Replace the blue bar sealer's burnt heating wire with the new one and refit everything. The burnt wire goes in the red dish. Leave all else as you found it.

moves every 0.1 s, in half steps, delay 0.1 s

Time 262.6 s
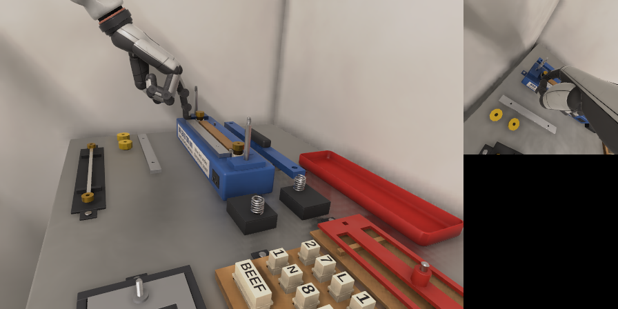C522 R453545417491600497591509540000t547611634i537654673m508557591r486554583l469553577e390472305

R502484496i504502499
R502484498
R502484498
R500486498i501501500
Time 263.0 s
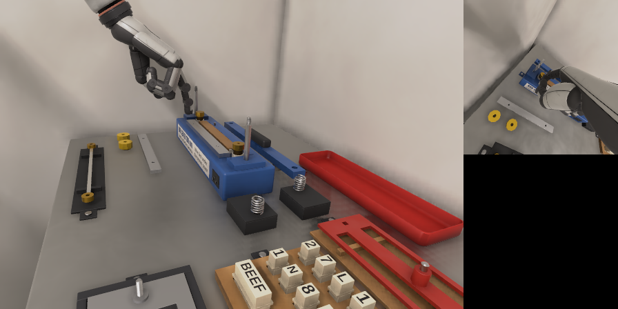C522 R453542417492600497592509539000t547611634i540655672m508557591r486554583l469553577e390472305

R504488498
R508492501
R512498503
R512500503
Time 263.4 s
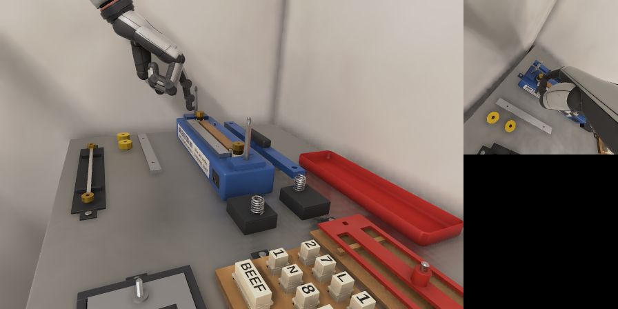C522 R455540417491600497592509539000t547611634i540656672m508557591r486554583l469553577e391472306

R514498501
R514498501
R510500503
R504502500
